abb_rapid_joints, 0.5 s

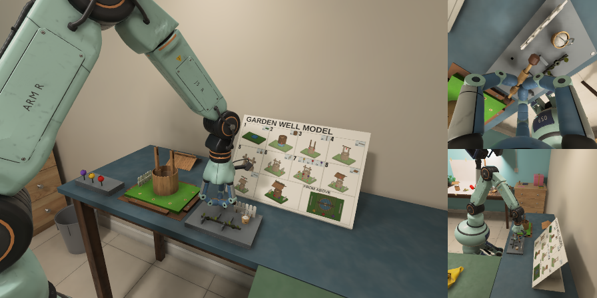R joints 29 17 113 8 40 135, 365 -209 54, 0 0 -100, -98 -20 0, 6, tips 0 -17 133, 7 5 131, -6 5 132. Torso joints 184. Base. Camera -148 -398 454, 87 31 -37, 35 -94 4
MoveAbsJ [28.5,17.2,113.4,7.6,40.0,134.7], vmax, fine, tool0;
g_MoveTo 6.4;
Set_thumb [0.0,-17.3,133.1];
Set_index [6.9,4.7,131.5];
Set_middle [-6.3,4.9,132.3];
Set_torso [184.1];
Set_base [0.0,0.0,0.0];

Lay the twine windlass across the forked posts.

MoveAbsJ [26.7,9.9,115.6,6.4,45.1,117.3], vmax, fine, tool0;
g_MoveTo 0.0;
Set_thumb [0.0,-13.6,131.2];
Set_index [3.6,2.7,129.5];
Set_middle [-3.0,1.7,129.7];
Set_base [-0.1,0.0,0.0];
